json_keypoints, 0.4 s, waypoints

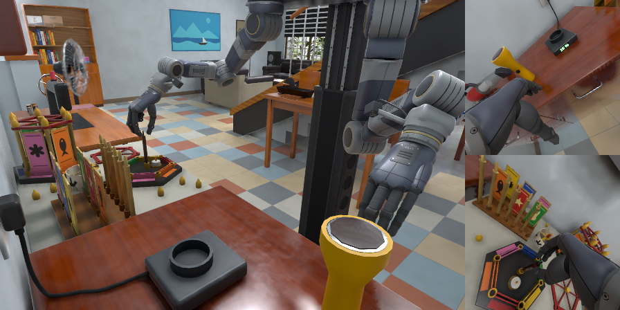R 481 -359 898, 5 -1 -100, 100 0 5, 18, tips 15 30 125, 24 63 126, 6 64 125, -10 41 66, -21 38 59. L 350 379 894, 0 0 -100, -100 0 0, 96, tips 15 12 123, 21 -106 124, 4 -106 125, -13 -107 122, -28 -104 102. Base. Camera 829 547 1181, -59 -72 -37, -78 63 1
{"right": {"points": [475.6, -357.6, 1018.0, 462.0, -358.8, 897.2, 500.2, -358.9, 899.0], "thumb": [15.0, 30.1, 124.5], "index": [24.1, 63.2, 125.5], "middle": [6.2, 63.6, 125.4], "ring": [-10.1, 40.6, 66.1], "little": [-21.5, 38.5, 59.2]}, "left": {"points": [350.7, 378.7, 1013.8, 292.4, 378.8, 893.9, 408.4, 378.8, 893.6], "thumb": [15.1, 12.0, 123.1], "index": [21.1, -105.7, 124.2], "middle": [4.0, -106.2, 125.3], "ring": [-12.5, -106.9, 121.5], "little": [-28.1, -104.4, 102.2]}, "base": [0.0, 0.0, 0.000]}

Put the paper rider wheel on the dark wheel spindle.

{"right": {"points": [506.5, -365.9, 1053.0, 486.8, -366.9, 932.3, 534.7, -367.8, 934.0], "thumb": [15.0, 25.7, 124.5], "index": [24.1, 67.7, 125.5], "middle": [6.2, 68.1, 125.4], "ring": [-10.2, 40.6, 65.8], "little": [-20.7, 38.7, 58.5]}, "left": {"points": [350.6, 378.7, 1013.9, 292.3, 378.7, 894.0, 408.3, 378.7, 893.7]}, "base": [0.0, -0.2, 0.000]}
